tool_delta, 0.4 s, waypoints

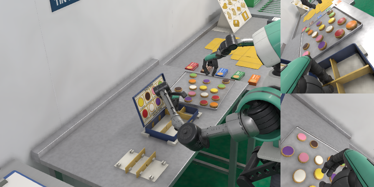R 310 958 1819, 0 100 1, -79 0 62, 16, tips 15 31 125, 24 63 125, 6 62 125, -10 40 66, -22 39 59. L 100 1059 1611, 3 100 1, -42 2 -91, 0, tips 14 -38 124, 23 -50 125, 6 -52 125, -10 -43 56, -22 -42 51. Base. Camera 1089, -4 50 86, 100 7 0

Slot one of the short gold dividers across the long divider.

R499500500500500500501t500499500r500500499l500500500 L500500502500500500501t500502500i500498501m500498500r500501500l501500500 B500500500
